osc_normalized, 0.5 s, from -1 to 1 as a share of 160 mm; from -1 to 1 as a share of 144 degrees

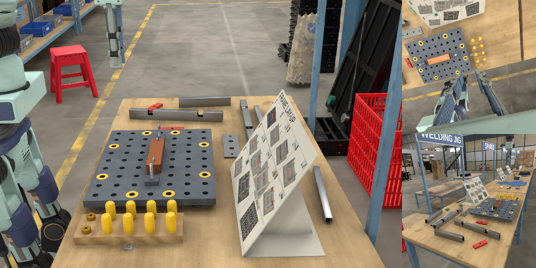R 445 -312 1251, -1 0 -100, 0 -100 0, 37. Base. Camera 634 -1331 1523, 0 91 -42, 100 -1 -2

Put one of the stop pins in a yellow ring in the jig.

[0.487, -0.256, -0.614, 0.002, -0.001, -0.003, 0.47, 0.000, 0.000, 0.000]
